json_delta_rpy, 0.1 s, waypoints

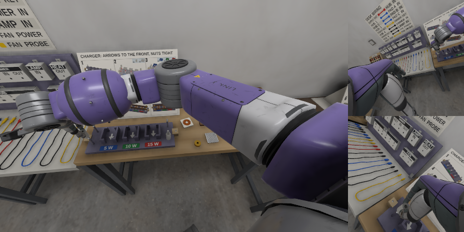R 556 99 106, 0 0 -100, 100 -7 0, 7, tips 15 31 124, 15 61 126, 7 44 65, -10 42 58. L 240 360 377, 0 0 -100, -100 0 0, 96, tips 15 12 123, 21 -106 124, 4 -106 125, -13 -107 122. Base. Head -32 49. Camera 149 -41 502, 56 -35 -75, -53 -85 0

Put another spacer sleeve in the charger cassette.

{"right": {"position": {"x": 0.0, "y": 0.0, "z": -6.0}, "rotation": {"roll": 0.2, "pitch": -0.3, "yaw": -0.1}, "grip": 0.00, "thumb": {"thumb_x": 0.9, "thumb_y": 5.6, "thumb_z": -1.3}, "index": {"index_x": 0.5, "index_y": -6.0, "index_z": -1.6}, "middle": {"middle_x": -0.1, "middle_y": 0.2, "middle_z": 0.2}, "ring": {"ring_x": 0.0, "ring_y": 0.0, "ring_z": 0.1}}, "left": {"position": {"x": 0.1, "y": 0.0, "z": -0.2}}, "base": {"forward": 0.3, "left": 0.3, "turn_left": 0.0}, "head": {"pan": 0.1, "tilt": -0.1}}
